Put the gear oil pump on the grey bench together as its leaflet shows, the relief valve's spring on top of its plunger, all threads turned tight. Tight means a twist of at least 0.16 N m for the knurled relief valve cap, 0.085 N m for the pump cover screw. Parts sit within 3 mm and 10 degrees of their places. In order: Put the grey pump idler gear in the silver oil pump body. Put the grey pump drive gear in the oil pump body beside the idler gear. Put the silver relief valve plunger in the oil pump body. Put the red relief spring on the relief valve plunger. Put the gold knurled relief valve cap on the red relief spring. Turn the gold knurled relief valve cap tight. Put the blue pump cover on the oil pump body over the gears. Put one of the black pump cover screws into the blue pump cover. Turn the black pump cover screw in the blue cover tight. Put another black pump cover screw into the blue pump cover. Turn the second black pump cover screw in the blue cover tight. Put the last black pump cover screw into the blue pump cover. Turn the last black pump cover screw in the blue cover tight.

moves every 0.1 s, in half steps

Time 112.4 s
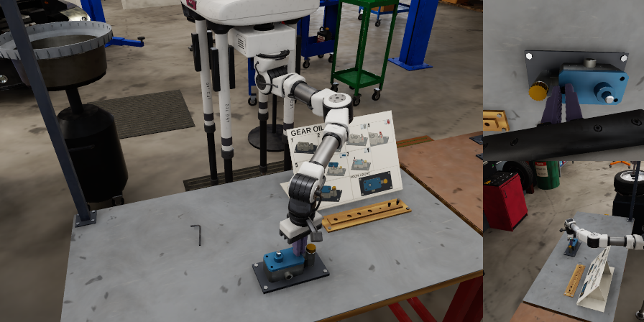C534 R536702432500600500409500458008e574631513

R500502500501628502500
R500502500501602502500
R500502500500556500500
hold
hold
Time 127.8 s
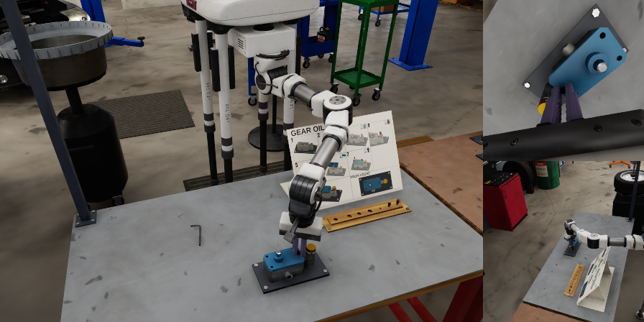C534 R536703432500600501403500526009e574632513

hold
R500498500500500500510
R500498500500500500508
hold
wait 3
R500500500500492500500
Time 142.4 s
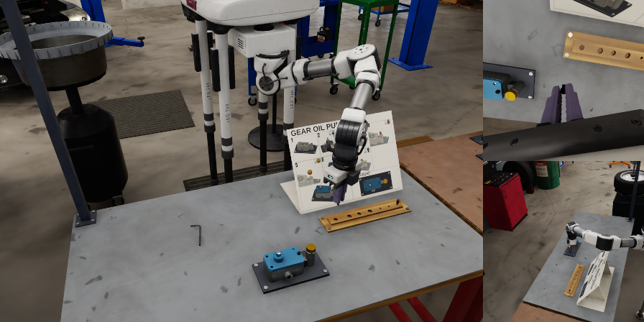C534 R566681461500600501576499565009e599603545

R398482439500482500500
R398482439498482501500
R398482439500482500500
R398484439500484500500
R398484439500484500500
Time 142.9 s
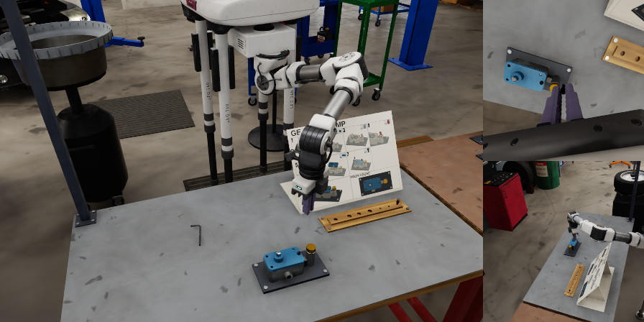C534 R540676446500600501566500576009e584603526

R399490441498482501500
R399500441498482501500
R405524443500482500500
R415552449499482498500
R437574461499484498500
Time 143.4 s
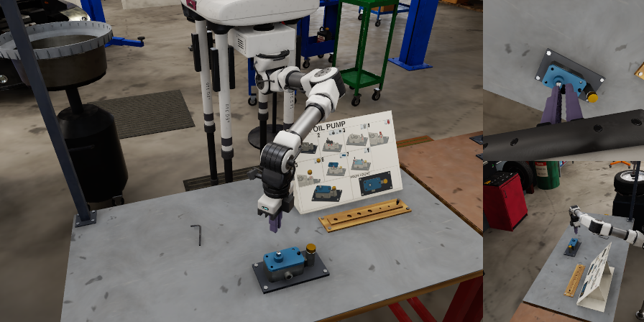C534 R517681432500600501553499585009e563609511

R460582476498486501500
R480576489498490501500
R493562496498494501500
R498540499
hold
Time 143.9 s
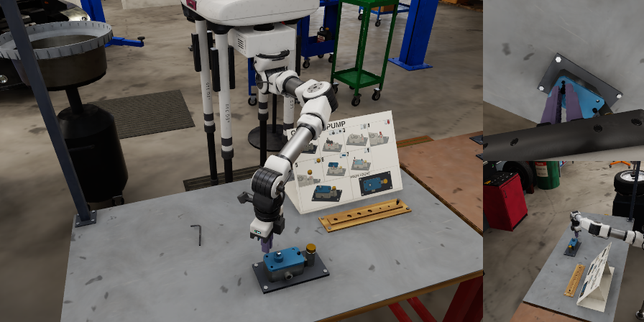C534 R513696430500600500547500588009e558618506

R500504500
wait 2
R500502500
R500508500500498500500
R500512500
R500514500
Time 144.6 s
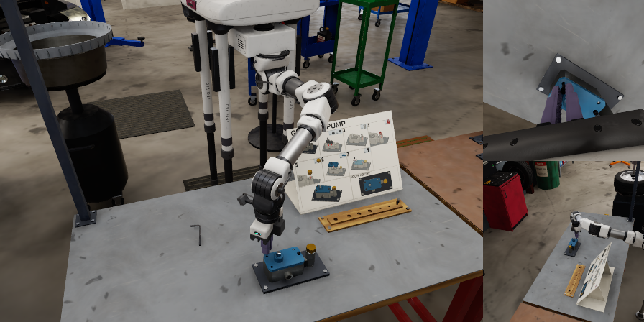C534 R513698430500600500547500588009e558619506

R500512500
R500512500
R500512500
R500512500
R500512500
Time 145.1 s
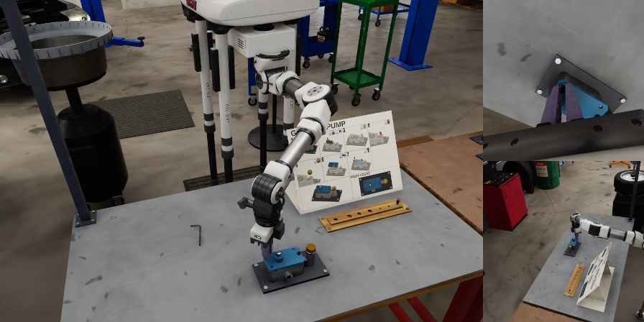C534 R513701430500600500547500588009e558621506

R500512500
R500510500
R500500500
hold
hold
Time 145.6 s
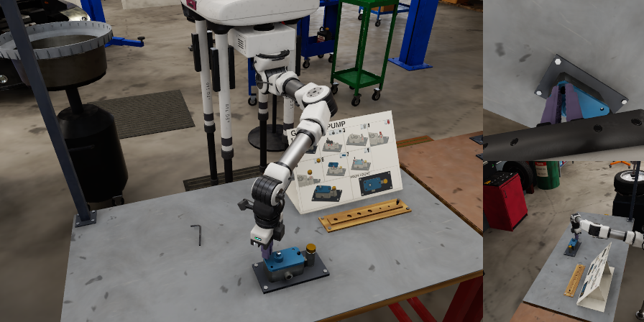C534 R513702430500600500547500588009e558621506

hold
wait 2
R500500500500508500500
R500500500500546500500
R500500500500590500500
R500500500502616499500
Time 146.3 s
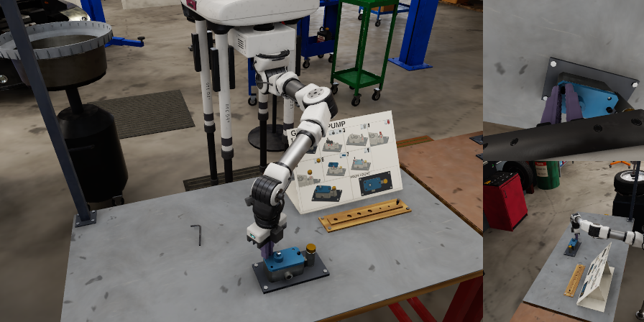C534 R513702430500600500578500563009e558622506

R500500500502620499500
R500500500501620502500
R500500500501622502500
R500500500501622502500
R500500500502622501500
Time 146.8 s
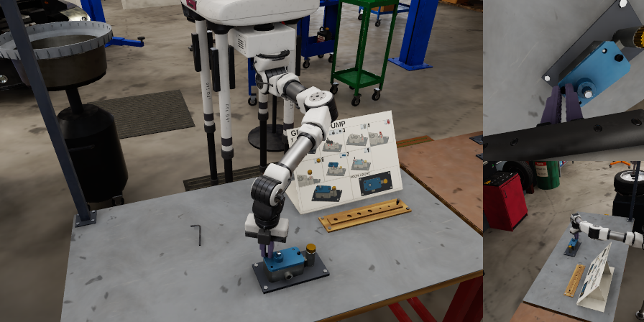C534 R513702430500600500594500465009e559625506

R500500500502620501500
R500500500501622502500
R500500500501622502500
R500500500501622502500
R500500500501620502500
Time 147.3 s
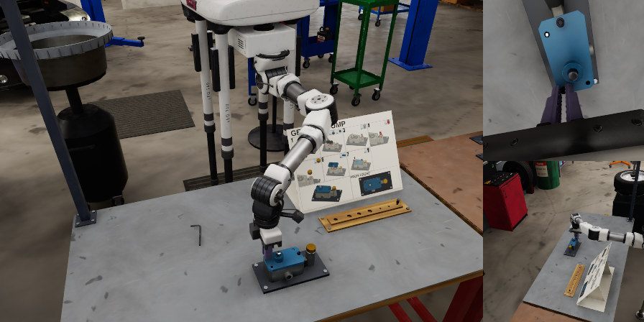C534 R513702430500600500516500401009e559628506

R500500500501622502500
R500500500502622501500
R500500500502622499500
R500500500500622500500
R500500500501622502500
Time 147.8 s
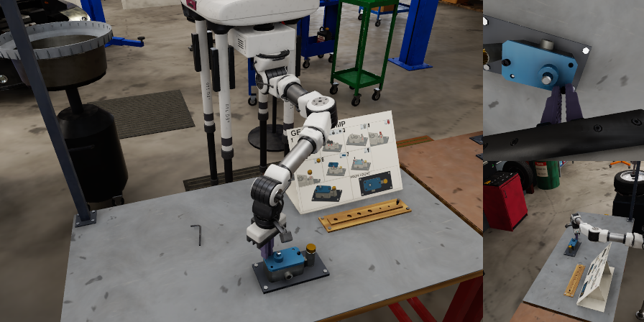C534 R513702430500600500423500437009e560630506

R500500500501622502500
R500500500501622502500
R500500500500622500500
R500500500500614500500
R500500500500574500500
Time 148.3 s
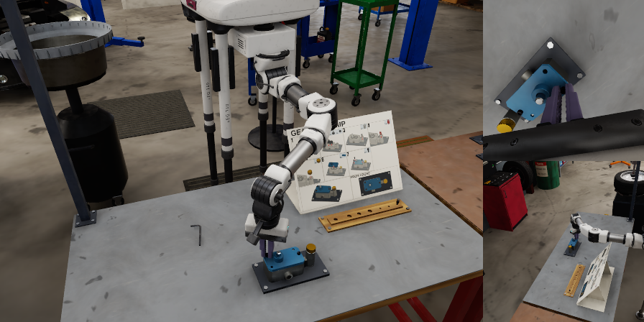C534 R513702430500600500405500532009e560631506

R500500500500532500500
hold
hold
R500500500500500500510
R500500500500500500508
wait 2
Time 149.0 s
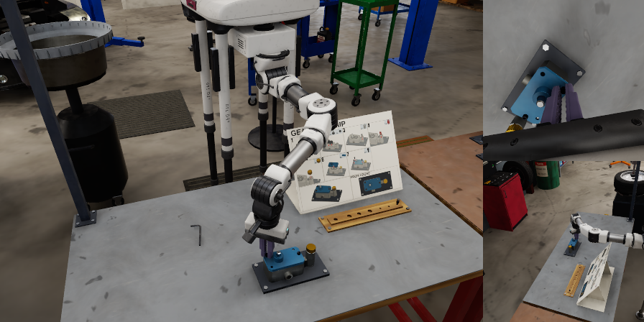C534 R513702430500600500407500537011e561631506

hold
hold
R500500500500496500500
R498492501500480500500
R496486501500460500500
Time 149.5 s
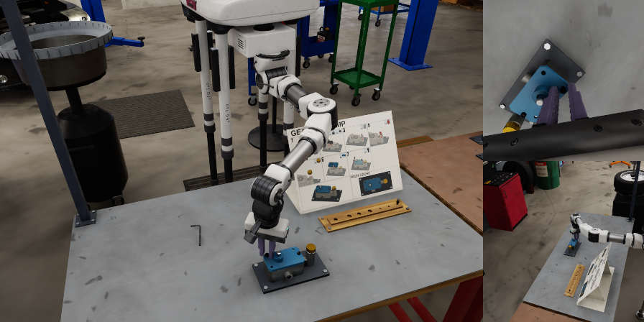C534 R513701430500600500404500529017e561631506

R496488501500426500500
R496494501500398500500
R498500501499382498500
R498500501499380498500
R500500500499380498500
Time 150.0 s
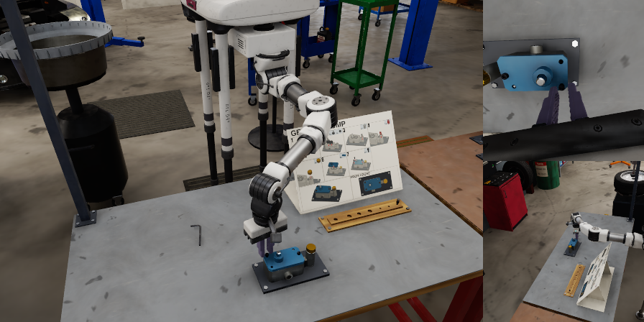C534 R512700430500600500417501444017e560629506

R500500500498378501500
R500500500498378501500
R500500500499378498500
R500500500499380498500
R500500500499380498500
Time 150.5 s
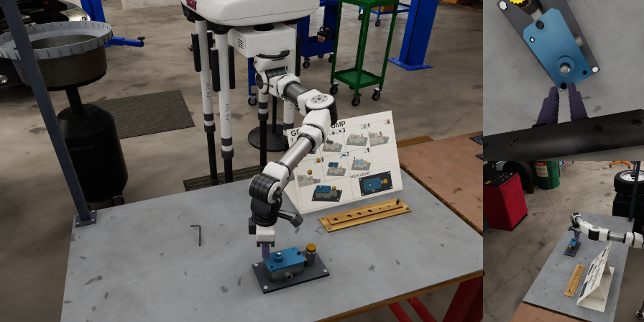C534 R512700430500600500507500400017e559628506

R502500499498380501500e498482499
R500498500498378501500
R500498500499378498500
R500500500499378498500
R499500498499380498500
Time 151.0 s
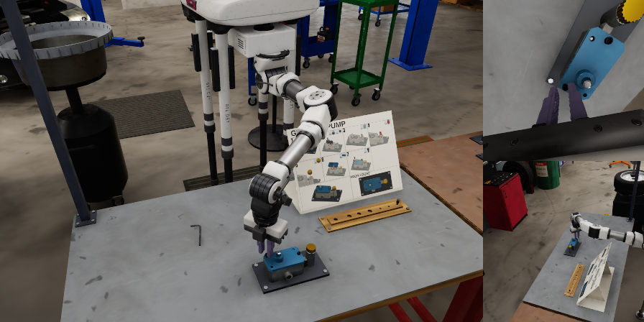C534 R512700430500600500590500456017e558624506

R500500500498380499500
R500500500498380499500
R501502502500378500500
R500500500500378500500
R500500500499378498500
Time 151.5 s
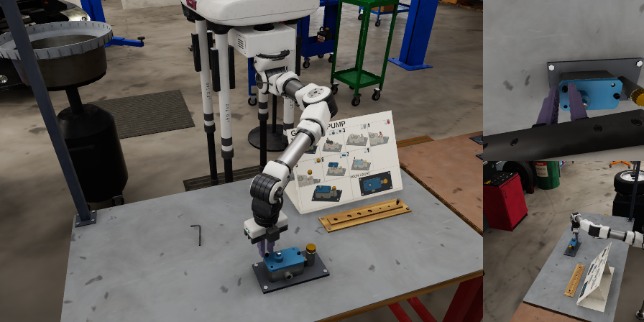C534 R512700430500600500583500555017e558622506

R500500500499380498500
R498500501499380498500
R500500500498378499500
R500498500498378499500
R504500499499380498500
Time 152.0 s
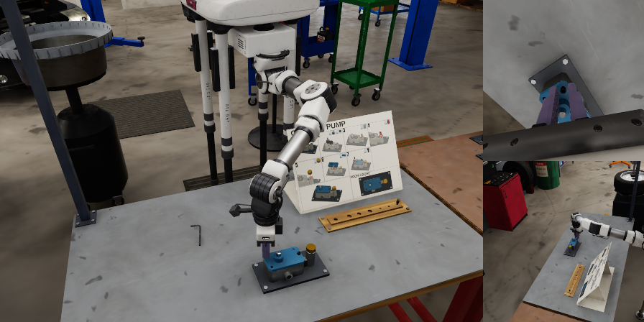C534 R512700430500600500494500600017e556618506

R504500499500384500500
R504506499500406500500
R502510499500434500500
R500510500500466500500
hold
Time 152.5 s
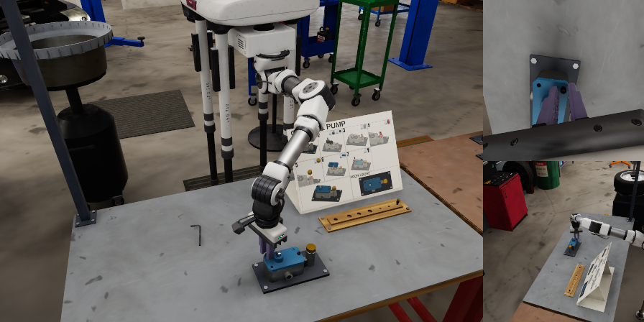C534 R513702430500600500438500578017e555617505

hold
hold
R500500500500500500484
hold
hold
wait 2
